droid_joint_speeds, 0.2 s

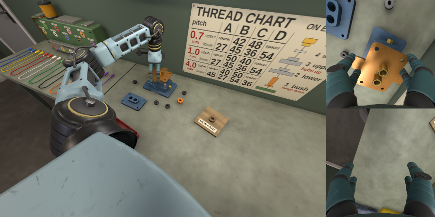R joints 168 50 -147 116 -47 87 172, 376 -248 270, -2 0 -100, 66 75 -1, 112, tips 19 -66 131, 19 66 131, -19 66 131, -19 -66 131. L joints 55 75 -45 85 -100 100 48, 461 492 100, 0 0 -100, 74 67 0, 108, tips 19 63 131, 19 -61 131, -19 -53 132, -19 52 132. Torso joints 682. Base. Head 47 52. Camera 105 56 515, 41 44 -80, 73 -68 0

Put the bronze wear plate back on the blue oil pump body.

[0.00, 0.00, 0.00, 0.00, 0.00, 0.00, 0.00, 0.00, 0.000, 0.000, 0.000, 0.000, 0.000, 0.000, 0.000, 0.000, 0.000, 0.000, 0.000, 0.000, -0.05, 0.01, -0.02, 0.00, 0.00, -0.06, 0.00, 0.16, 0.000, 0.000, 0.000, 0.000, 0.000, 0.000, 0.000, 0.000, 0.000, 0.000, 0.000, 0.000, 0.000, 0.000, 0.000, 0.00, 0.00, 0.00]
